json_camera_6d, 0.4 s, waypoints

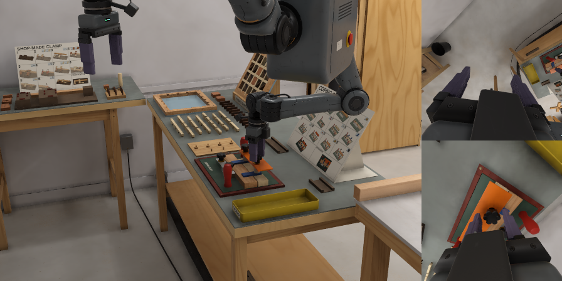R 172 56 1969, 2 93 37, -53 32 -78, 48. L -261 -185 1286, 2 93 36, 47 -33 82, 94. Base. Camera 883, -2 -93 -36
{"right": {"position": [0.172, 0.056, 1.969], "rotation": [0.847, 0.177, -0.501, -0.531, 0.322, -0.784], "gripper": 0.048}, "left": {"position": [-0.261, -0.185, 1.286], "rotation": [-0.883, -0.151, 0.445, 0.469, -0.332, 0.818], "gripper": 0.094}, "base": [0.000, 0.000, 0.000]}

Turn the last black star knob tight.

{"right": {"position": [0.172, 0.043, 1.964], "rotation": [0.845, 0.178, -0.504, -0.534, 0.321, -0.782], "gripper": 0.048}, "left": {"position": [-0.260, -0.185, 1.286], "rotation": [-0.883, -0.151, 0.445, 0.469, -0.332, 0.818], "gripper": 0.094}, "base": [0.000, 0.000, 0.000]}
